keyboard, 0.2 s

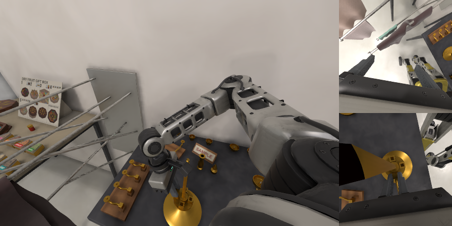R 19 447 225, 33 94 -12, -33 0 -94, 13. L -420 161 -74, -7 99 15, 92 0 40, 110. Base. Head -42 33. Camera 559, 0 54 84, 100 0 0

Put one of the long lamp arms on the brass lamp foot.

R> f3 x13
